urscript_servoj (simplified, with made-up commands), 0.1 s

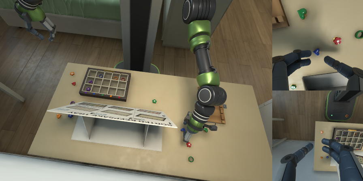R joints 21 -17 134 -34 -94 -129, 323 -380 254, 0 0 -100, -13 99 0, 22, tips 0 -20 146, 12 19 146, -12 19 146. L joints 11 14 64 26 -45 139, 592 289 35, -1 -1 -100, 96 -28 -1, 30, tips 0 24 129, 12 -23 131, -12 -23 131. Torso joints 761. Base. Camera 797 56 730, -48 -3 -88, -11 99 3
right: servoj([0.3672, -0.2970, 2.3463, -0.5993, -1.6486, -2.2442])
right: rq_move(210)
right: set_thumb([0.000, -0.020, 0.146])
right: set_index([0.012, 0.019, 0.146])
right: set_middle([-0.012, 0.019, 0.146])
left: servoj([0.2002, 0.2451, 1.1109, 0.4533, -0.7800, 2.4274])
left: rq_move(195)
left: set_thumb([0.000, 0.024, 0.129])
left: set_index([0.012, -0.023, 0.131])
left: set_middle([-0.012, -0.023, 0.131])
set_torso([0.761])
set_base([0.000, 0.000, 0.0000])

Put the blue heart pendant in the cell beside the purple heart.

right: servoj([0.3679, -0.2979, 2.3470, -0.5988, -1.6482, -2.2445])
left: servoj([0.1966, 0.2555, 1.0523, 0.4624, -0.7191, 2.4147])
